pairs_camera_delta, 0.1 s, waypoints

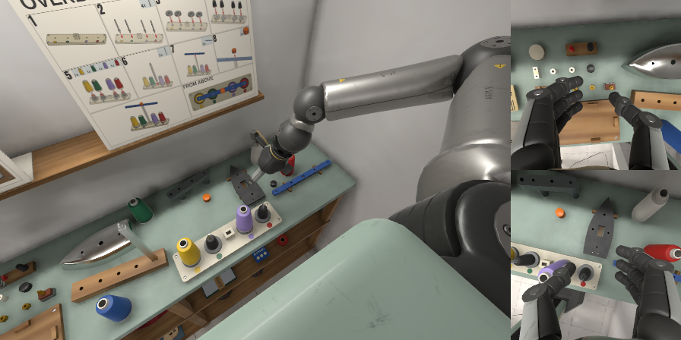R 18 9 719, -30 37 88, 64 -61 48, 61, tips 0 -40 145, 23 38 146, 0 38 147, -23 38 147. L -644 287 540, -13 39 91, 91 -32 26, 39, tips 0 29 145, 23 -28 146, 0 -28 146, -23 -28 147. Base. Camera 753, 0 -63 -78

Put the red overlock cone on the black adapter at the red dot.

R: position x=+39 y=-36 z=+47 rotation rx=+0.6 ry=+7.9 rz=+10.8 grip=-1 thumb thumb_x=+0 thumb_y=+0 thumb_z=+0 index index_x=+0 index_y=+0 index_z=+0 middle middle_x=+0 middle_y=-1 middle_z=+0 ring ring_x=+0 ring_y=+1 ring_z=+0 | L: position x=+0 y=+0 z=+0 grip=+1 thumb thumb_x=+0 thumb_y=+0 thumb_z=+0 index index_x=+0 index_y=+0 index_z=+0 middle middle_x=+0 middle_y=+0 middle_z=+0 ring ring_x=+0 ring_y=+1 ring_z=+0 | base forward=+0 left=-1 turn_left=+0.0
